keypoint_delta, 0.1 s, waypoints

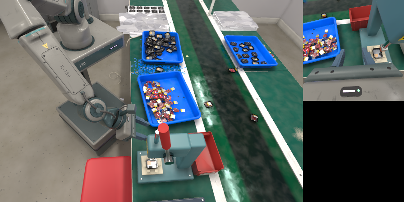R 17 578 302, 74 67 6, 7 1 -100, 50. Camera 696, 5 79 61, 100 -6 0

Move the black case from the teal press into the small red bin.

R474523430501499502502499502
